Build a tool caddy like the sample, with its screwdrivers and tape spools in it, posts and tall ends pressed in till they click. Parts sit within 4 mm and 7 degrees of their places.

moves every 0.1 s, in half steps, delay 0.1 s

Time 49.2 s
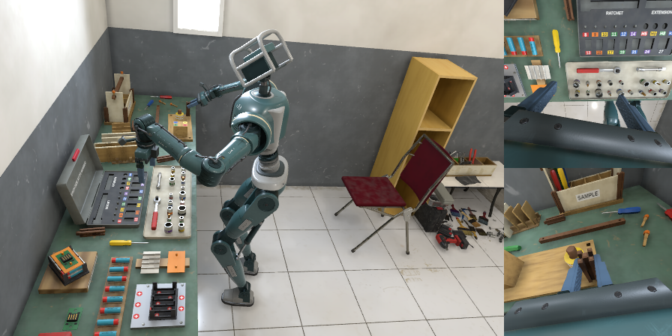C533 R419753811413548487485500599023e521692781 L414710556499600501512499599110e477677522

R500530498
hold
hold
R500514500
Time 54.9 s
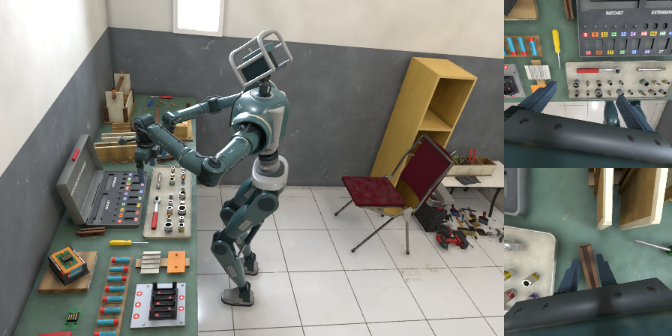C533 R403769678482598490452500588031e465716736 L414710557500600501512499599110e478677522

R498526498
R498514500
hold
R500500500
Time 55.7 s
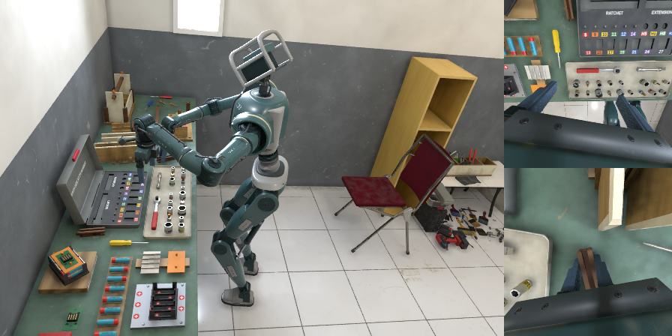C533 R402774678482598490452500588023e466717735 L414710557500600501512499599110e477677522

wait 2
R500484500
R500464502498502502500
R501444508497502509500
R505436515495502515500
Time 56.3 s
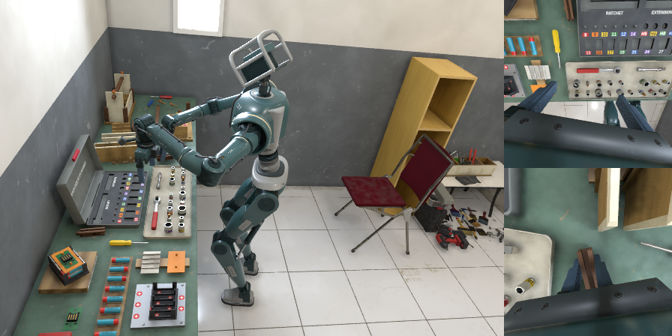C533 R402769678480597489452500588023e466715738 L414710556500600501512499599110e477677522

R506440523490504524500
R510450531487506531500
R515458536488506535500
R515458540488506535500
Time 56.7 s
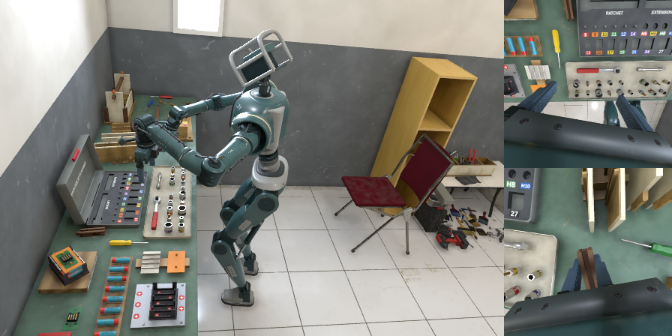C533 R404757683462591484456497590023e474714751 L414710557500600501512499599110e477677522

R518458545488506535500
R519458551488508535500
R522458557488508535500
R525458559488506535500
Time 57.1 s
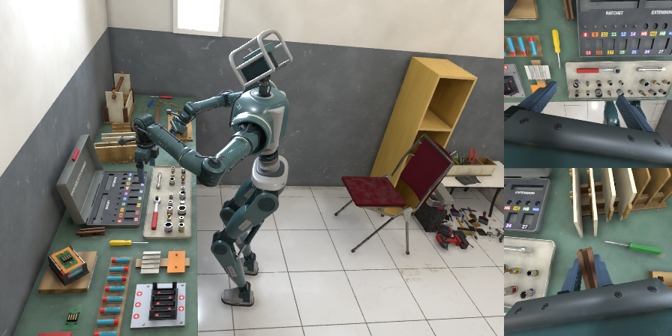C533 R408748693439577479461494592023e490713765 L414710557500600501512499599110e478677521

R527460560488506535500e592470559
R527462560488506533500
R521470547490504526500
R516482532493502519500
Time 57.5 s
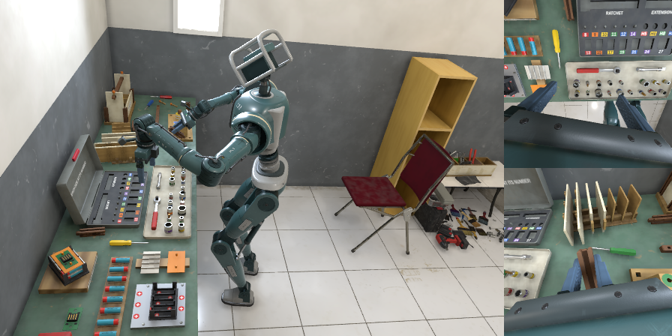C533 R414740706422558476467493594023e508707775 L414710557500600501512499599110e478677521

R510486525497502515500
R510486521496502513500e540500509
R510486523494502513500e552528497
R512486524494502513500e566552484
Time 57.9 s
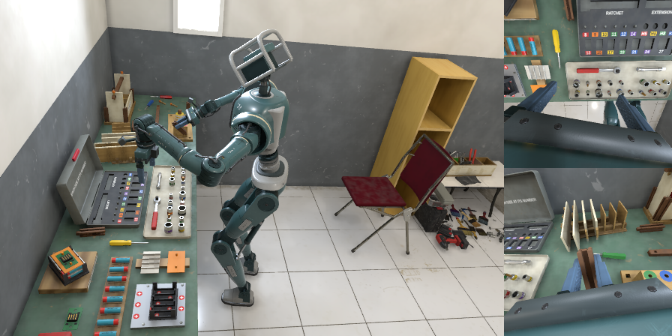C533 R416737710416548475468493595023e517707777 L414710556500600501512499599110e478677521

R514486530495504515500e575558476
R514484534495506517500e575550474
R515484536493504519500e572540473
R518480542492504524500e580538467
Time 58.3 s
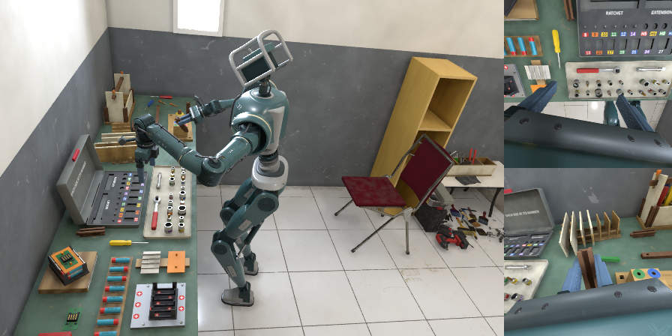C533 R419733716411537475471493595023e532717772 L414710557500600501512499599110e477677522

R523476551489506528500e590540455
R526474556488508533500e590538447
R526476556488508537500e580534445
R523480551488508537500e564532448
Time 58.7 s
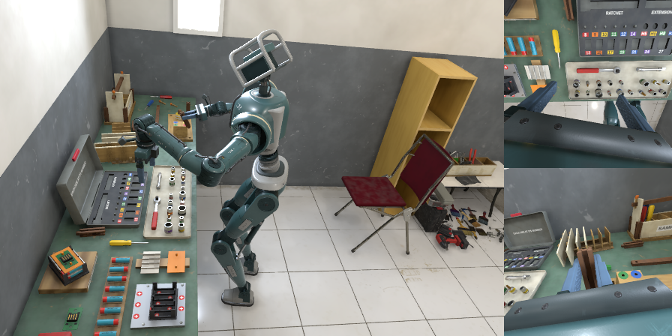C533 R424728726404516476475496597023e550724762 L414710557499600501512499599110e478677521

R522484545488508535500
R519486539488506535500
R519492535488506535500e520520466
R513504526490504526500e511512480
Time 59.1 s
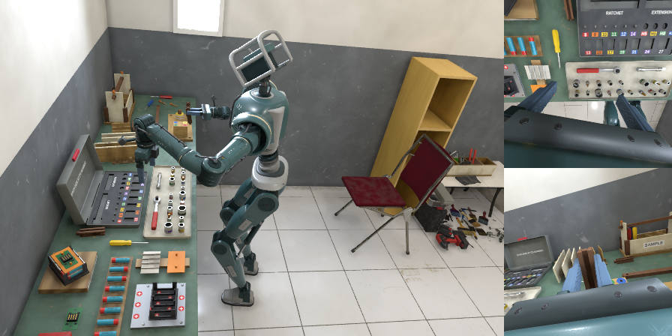C533 R429725736403489480480498598023e558729754 L414710557500600501512499599110e477677522

R507518515494504513500e501506492
R503520504499502504500
hold
hold
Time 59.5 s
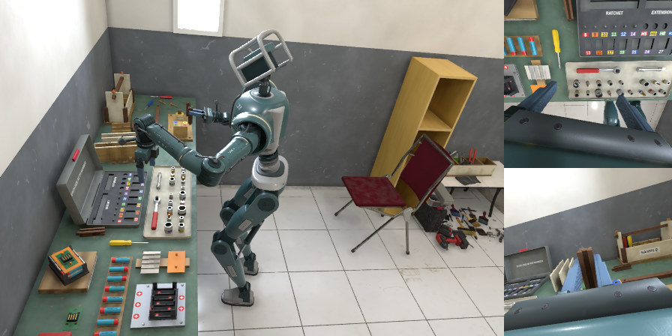C533 R430728739404479483483500599023e558730752 L414710557500600501512499599110e477677522

hold
R502508500
R502520500e497494509
R502544500e492494514
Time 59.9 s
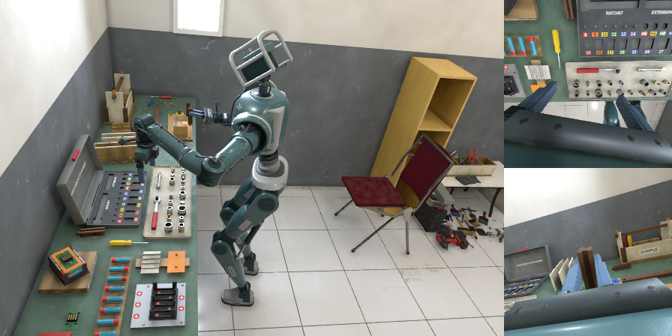C533 R430730738404479483483500599023e558730753 L414710557500600501512499599110e477677522

R500564502e484496515
R500570500e480500512
R498562500e477502510
R498546498e481502509
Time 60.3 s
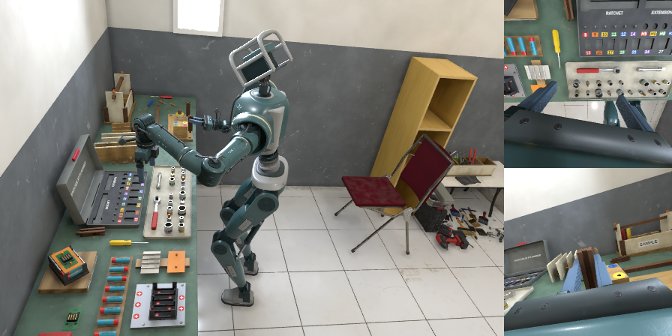C533 R430743739404479484483500599023e554729755 L414710557499600501512499599110e477677522

R498530500
R500514500
R500506500500498500500
hold
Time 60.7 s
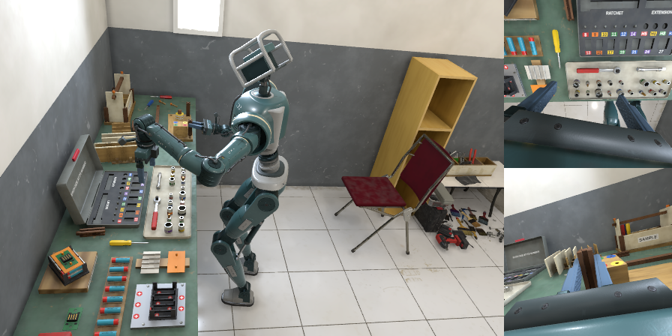C533 R430747739404479483483500598023e552729757 L414710557500600501512499599110e477677522

hold
R500504500
R500510500e494498503
R500512500e491496508
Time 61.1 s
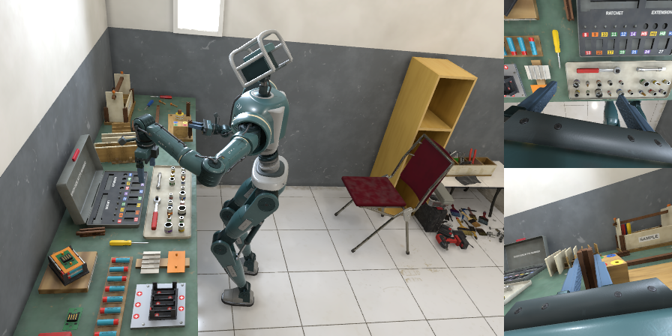C533 R430748739404479483482500598023e551729757 L414710557499600501512499599110e477677522

R500510500e493496507
R500508500e495498505
R500506500
R500508500
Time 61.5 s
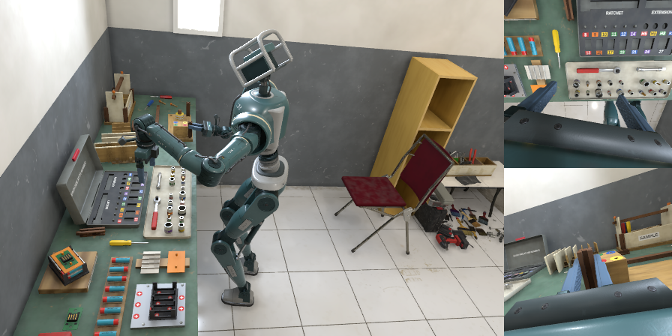C533 R430750739404479483482500598023e550729758 L414710557500600501512499599110e477677522

R500508500
hold
R500502500
hold
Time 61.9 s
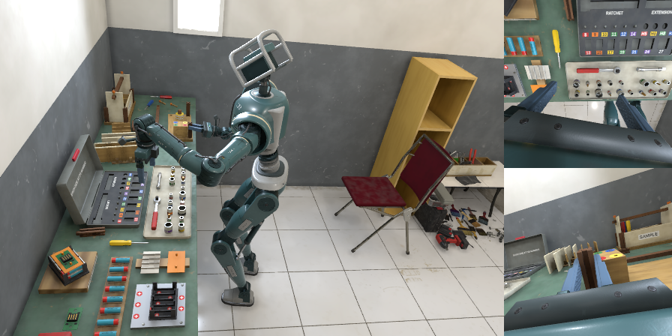C533 R430751739404479483482500598023e550729758 L414710557500600501512499599110e477677522

hold
R500504500
R500510500
R500516500
R500518500
